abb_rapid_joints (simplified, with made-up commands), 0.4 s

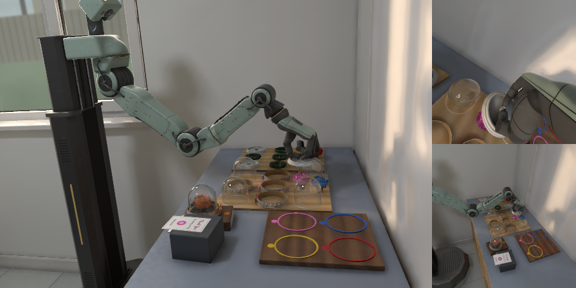R joints 13 49 78 4 -91 -6, 814 -139 121, 0 0 -100, 99 -11 0, 2, tips 22 39 129, 25 68 131, 8 54 78, -14 50 70. Torso joints 517. Base. Camera 821 -1419 550, -23 94 -27, 97 21 -8
MoveAbsJ [13.4,49.0,78.4,4.4,-90.5,-5.7], v10, fine, tool0;
g_MoveTo 2.4;
Set_thumb [22.3,39.0,129.0];
Set_index [25.0,67.5,130.7];
Set_middle [8.0,53.6,78.1];
Set_ring [-13.6,50.4,69.8];
Set_torso [517.2];
Set_base [0.0,0.0,0.0];

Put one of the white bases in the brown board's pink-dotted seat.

MoveAbsJ [20.8,51.5,73.0,4.3,-87.4,-5.8], v300, fine, tool0;
g_MoveTo 0.0;
Set_thumb [23.1,42.6,127.8];
Set_index [25.0,64.8,129.1];
Set_middle [8.0,53.1,78.3];
Set_ring [-13.6,49.7,70.2];
Set_base [-0.1,0.0,0.0];
